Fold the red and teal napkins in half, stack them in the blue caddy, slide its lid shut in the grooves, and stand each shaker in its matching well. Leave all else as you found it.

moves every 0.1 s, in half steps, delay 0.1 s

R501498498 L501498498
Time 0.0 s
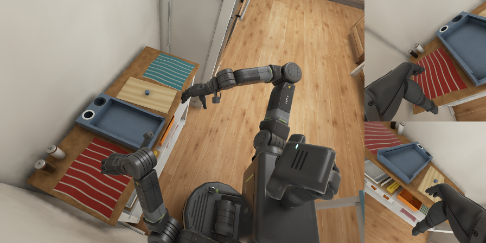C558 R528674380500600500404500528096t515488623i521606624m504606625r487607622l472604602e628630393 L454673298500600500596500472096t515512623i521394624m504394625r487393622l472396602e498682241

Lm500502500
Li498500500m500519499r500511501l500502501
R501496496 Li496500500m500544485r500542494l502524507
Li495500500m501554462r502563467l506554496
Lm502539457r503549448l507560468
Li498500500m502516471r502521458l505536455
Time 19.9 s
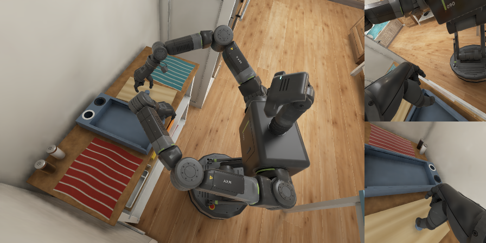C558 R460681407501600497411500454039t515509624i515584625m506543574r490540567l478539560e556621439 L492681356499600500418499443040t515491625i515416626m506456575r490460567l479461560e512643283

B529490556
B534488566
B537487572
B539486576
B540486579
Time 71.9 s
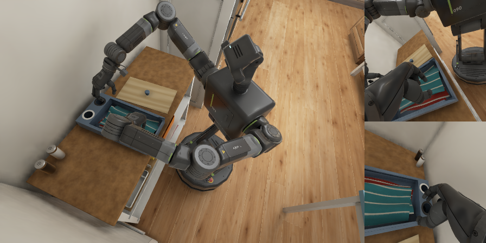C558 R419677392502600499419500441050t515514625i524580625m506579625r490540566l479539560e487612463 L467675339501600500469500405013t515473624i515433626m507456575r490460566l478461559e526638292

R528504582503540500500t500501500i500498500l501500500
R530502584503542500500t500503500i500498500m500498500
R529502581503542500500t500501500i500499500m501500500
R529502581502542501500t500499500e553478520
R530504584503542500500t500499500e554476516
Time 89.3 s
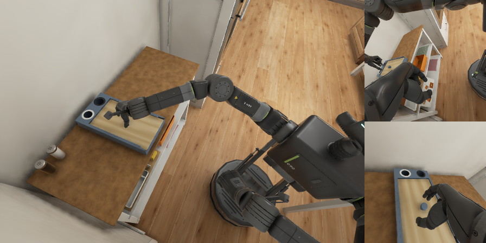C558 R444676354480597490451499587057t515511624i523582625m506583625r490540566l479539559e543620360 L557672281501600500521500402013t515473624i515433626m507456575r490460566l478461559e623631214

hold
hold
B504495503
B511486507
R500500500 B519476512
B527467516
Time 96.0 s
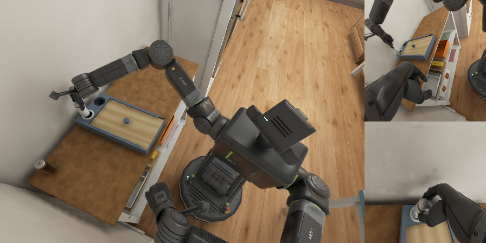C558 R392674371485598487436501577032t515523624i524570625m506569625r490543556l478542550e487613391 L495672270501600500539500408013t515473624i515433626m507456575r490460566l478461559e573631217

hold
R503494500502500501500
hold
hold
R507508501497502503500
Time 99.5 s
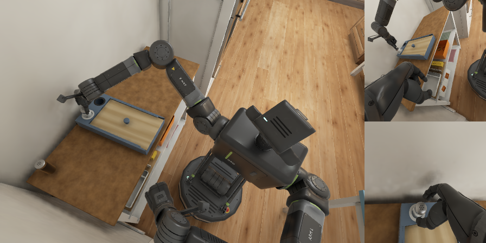C558 R393679372482597486437499578057t515511624i524582625m506582625r490540566l479539559e488614393 L495672270501600500539500408013t515473624i515433626m507456575r490460566l478461559e572631217

R475454433500490500500e471500466
R465480407497488500500e454510452
R460498395497486500500e449512443
R458506390499486502500e448512431
R459508392499486502500e451510424
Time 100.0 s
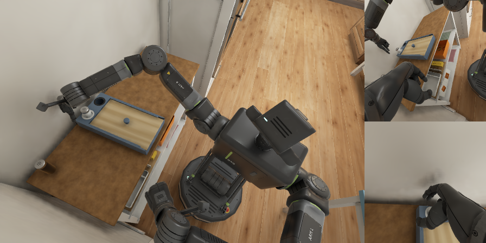C558 R385672352484597484430500572057t515511624i524582625m506582625r490540566l479539559e481613383 L495672270501600500539500408013t515473624i515433626m507456575r490460566l478461559e572631217

R461508390497484503500e456510418
R459506389497484503500e459512412
R458506390497484503500e462516407
R458504390497484503500
R461506393497486503500
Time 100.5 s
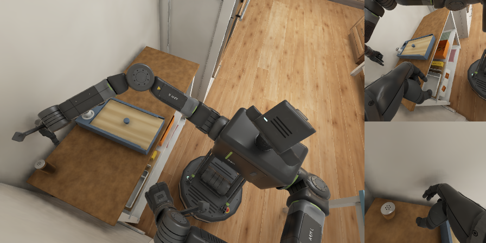C558 R374675325485597481422500562057t515511624i524582625m506582625r490540566l479539559e470616362 L495672270501600500539500408013t515473624i515433626m507456575r490460566l478461559e573631217

R464506398497486503500
R471506419497488503500
R480502445499492502500
R492498472499496502500
hold
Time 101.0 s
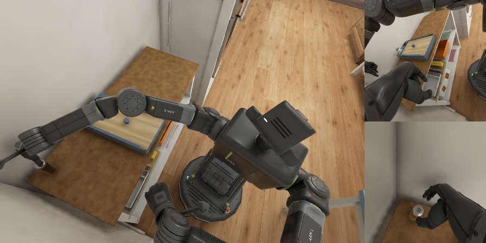C558 R366677304486597479416500554057t515511624i524582625m506582625r490540566l479539559e464624341 L495672270501600500539500408013t515473624i515433626m507456575r490460566l478461559e572631217

R503494500
hold
hold
R506518499
R504540501
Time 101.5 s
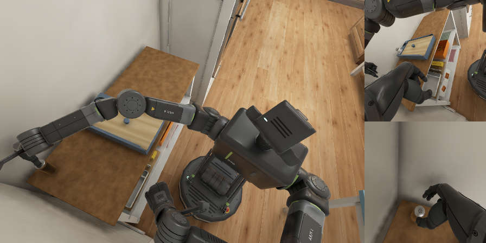C558 R366677304486597478416500554057t515511624i524582625m506582625r490540566l479539559e464624340 L495672270501600500539500408013t515473624i515433626m507456575r490460566l478461559e572631217

R505556504
R503554503
R504546501
R504536501
R504518501
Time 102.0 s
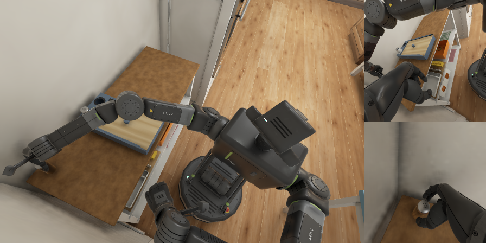C558 R366690304486597478416500554057t515511624i524582625m506582625r490540566l479539559e462628340 L495672270501600500539500408013t515473624i515433626m507456575r490460566l478461559e572631217

R504504501
hold
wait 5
Rt500506500i500494500m500494500
R504498501497500500500t500512500i500489500m500489500
Rt500512500i500488500m500488500
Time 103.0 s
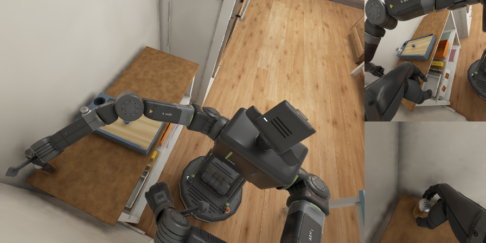C558 R366692304486597478416500554054t515512624i524581625m506581625r490540566l479539559e462629340 L495672270501600500539500408013t515473624i515433626m507456575r490460566l478461559e573631217

R503498503t500511500i500493500m500490500
Rt500499500i500495500m500498500
R504498501t501507498i499496499m500497498r500500499l500500499
Rt501517496i499492498m499493497r500500497l501500497
Rt502526493i498489497m499489496
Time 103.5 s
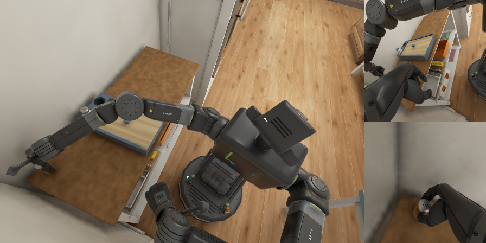C558 R366692304486596477416501554035t515520624i524570626m506571625r490540566l478539559e462629341 L495672270501600500539500408013t515473624i515433626m507456575r490460566l478461559e572631217

Rr500500497l501501497
Rt502525493i499487497m500488497r500500497
Rr500500497l500500498
Rm500488496r500500497l500500498
Rl500500498
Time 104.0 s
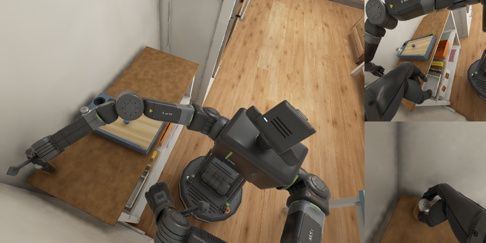C558 R366692304486596477416501554032t515523624i524569625m506570625r490540561l479540555e462629341 L495672270501600500539500408013t515473624i515433626m507456575r490460566l478461559e572631217

R506492499r500501497l500501498
R515474497
R525450492
R539424488r499501499l500501499
R547414490
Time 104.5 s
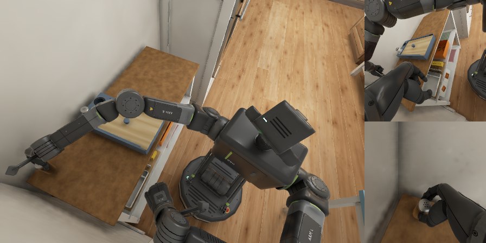C558 R368688303486596477416501554032t515522624i524569625m506570625r490541557l479540552e463626342 L495673270501600500539500408013t515473624i515433626m507456575r490460566l478461559e572631217

R560422515500502500500e530440543
R566444546t502526492r500501499l500501499e535444568
R570468578501504498500
R570486594501504498500
R571498602501504498500
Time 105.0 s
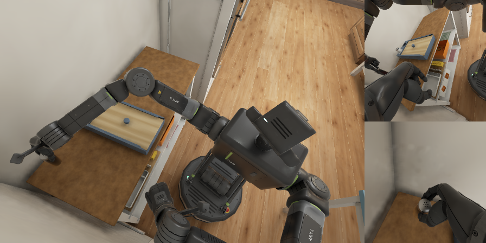C558 R382673310485596477417500555032t515523624i524569625m506570625r490542556l478542551e471612356 L495672270501600501539500408013t515473624i515433626m507456575r490460566l478461559e572631217

R571500600501504498500
R571498600e551498602
R571498600503504497500e559496592
R571498600503504497500e565494584
R570500601503504497500e572494577
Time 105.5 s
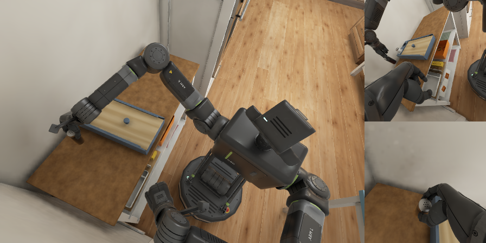C558 R398673335485596478418500558032t515523624i524569625m506570625r490542556l478542551e484610384 L495672270501600501539500408013t515473624i515433626m507456575r490460566l478461559e572631217

R559498605503504500500e575490566
R546498611503504500500e574492555
R524496613501504498500e561498545
R506496613501504498500
R485496609501504498500
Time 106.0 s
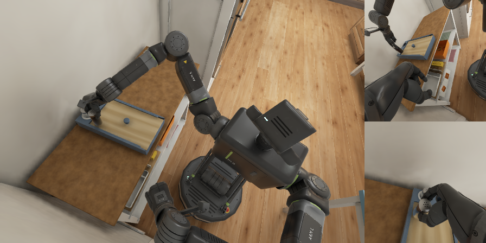C558 R411673361485597480420500560032t515523624i524569625m506570625r490542556l478542551e502608400 L495672270501600501539500408013t515473624i515433626m507456575r490460566l478461559e572631217

R475496606503504500500
R469496601
R470496597503504500500
R476500576
R484502554t503525493i498487496r500501500
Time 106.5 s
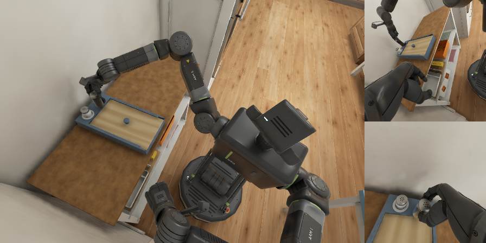C558 R405673387485597481422501562032t515523624i524569625m506570625r490542556l478542551e506613406 L495672271501600500539500408013t515473624i515433626m507456575r490460566l478461559e572631217

R494500526
hold
hold
hold
hold
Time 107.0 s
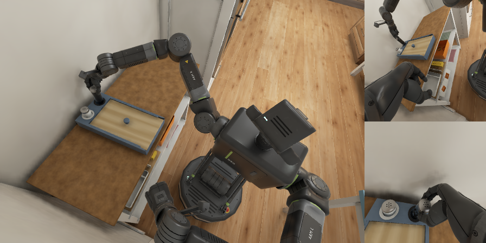C558 R402674395485597481422501563032t515523624i524569625m506570625r490543556l478542551e506615407 L495672270501600500539500408013t515473624i515433626m507456575r490460566l478461559e573631217

R501498498
R500498497
hold
hold
hold
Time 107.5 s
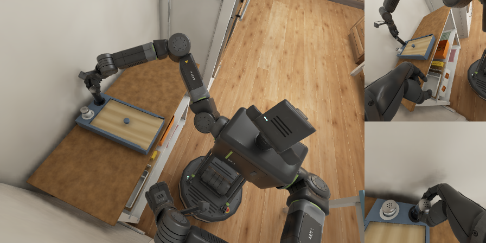C558 R402674394485597481422500563032t515523624i524569625m506570625r490543556l478542551e505615407 L495672270501600500539500408013t515473624i515433626m507456575r490460566l478461559e572631217

R501506498502500504500
R501516498502500507500
R503522497
R504522498
R503526500
R503532500
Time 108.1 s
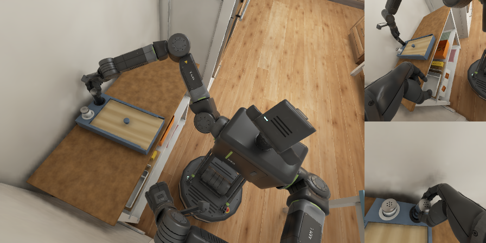C558 R402679394482597482422498563032t515523624i524569625m506570625r490543556l478542551e505615407 L495672270501600500539500408013t515473624i515433626m507456575r490460566l478461559e572631217

R501534498
R503532500
R503524500
R503516500
R501508498
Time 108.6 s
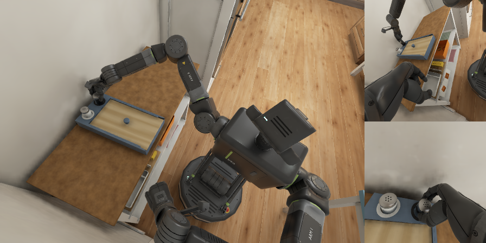C558 R402687394483597482422498563032t515523624i524569625m506570625r490543556l478542551e503617408 L495672270501600500539500408013t515473624i515433626m507456575r490460566l478461559e572631217

hold
hold
Rt502519495i498490497m500491497
Rt501507499i499497499m500497499
Rt500499500i500501500m500501500
Rt500499500m500501500
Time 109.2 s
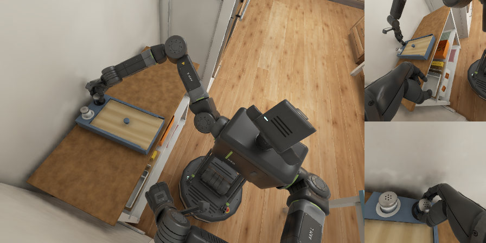C558 R402689394483597482422498563034t515522624i524570625m506570625r490543556l478542551e503618408 L495672270501600500539500408013t515473624i515433626m507456575r490460566l478461559e572631217

Rt500499500i500501500m500502500
Rt500498500i500502500m500502500
Rt500495500i500506500m500505500r500499501l500499501
Rt500490500i500510500m500510500r500500503l501498504
Rt500492500r500499504l500499503
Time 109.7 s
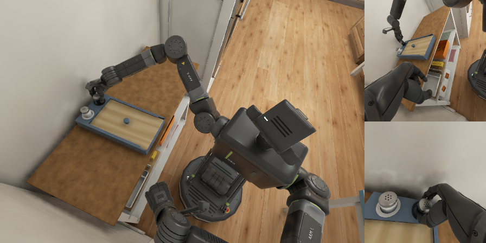C558 R402689394483597482422498563043t515517624i524576625m506575625r490543557l478542551e503618407 L495672270501600500539500408013t515473624i515433626m507456575r490460566l478461559e572631217

Rt500496500m500505500r500499503l501498505
Rr500497504l500500503
Rr500498504l500500503
R503494500r500498503l500500502
R503478500r500500502
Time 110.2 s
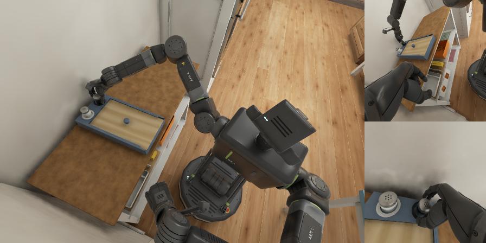C558 R402689394483597482422498563056t515511624i524582625m506582625r490540563l478540557e503618407 L495672270501600500539500408013t515473624i515433626m507456575r490460566l478461559e572631217

R503456500r500500502
R503438500l501500501
R505432497r500501501
R514428493e518476494
R526430487l500499501
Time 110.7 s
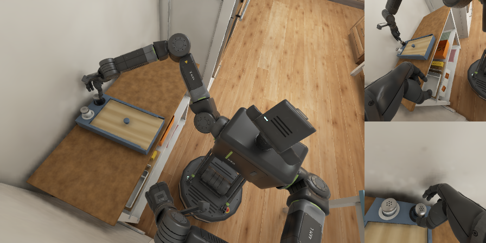C558 R402677394482597482423497563056t515511624i524582625m506582625r490540566l479540559e505615407 L495672270501600500539500408013t515473624i515433626m507456575r490460566l478461559e572631217

R548436480
R564446472e552482509
R574454470e555504524
R571462470e547524534
R559470476e536532532
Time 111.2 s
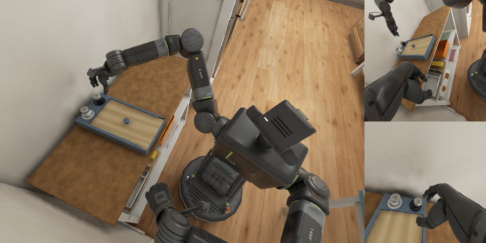C558 R415663388482597483423497563056t515511624i524582625m506582625r490540566l479539560e516610409 L495672270501600500539500408013t515473624i515433626m507456575r490460566l478461559e572631217

R541480482e519530524
R522488489e507520514
Re499508507
R503498497
hold
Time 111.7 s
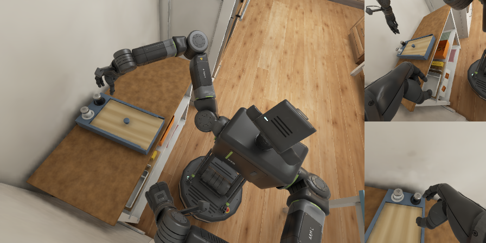C558 R423660385482597482422497563056t515511624i524582625m506582625r490540566l479539560e522615414 L495672271501600500539500408013t515473624i515433626m507456575r490460566l478461559e572631217

hold
hold
hold
hold
hold
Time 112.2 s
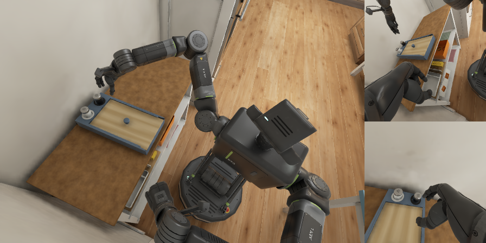C558 R423660385483597482422498563056t515511624i524582625m506582625r490540566l479539560e522615414 L495672271501600500539500408013t515473624i515433626m507456575r490460566l478461559e572631217

hold
hold
hold
hold
hold
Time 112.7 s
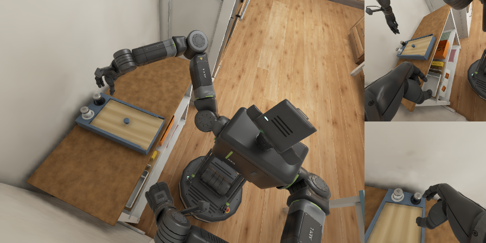C558 R423660385483597482422498563056t515511624i524582625m506582625r490540566l479539560e522615414 L495672271501600500539500408013t515473624i515433626m507456575r490460566l478461559e572631217

done
